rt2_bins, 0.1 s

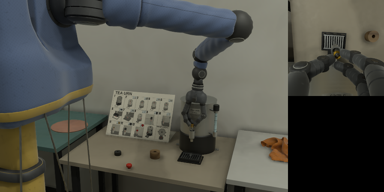R 769 -356 204, -9 6 -99, -13 99 7, 1, tips 0 -12 176, 15 17 178, -15 5 176. Base. Camera -774 -907 779, 85 46 -26, 48 -88 -1

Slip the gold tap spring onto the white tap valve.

0 128 128 126 128 128 128 255 128 128 128 128 128 128 128 128 128 128 128 128
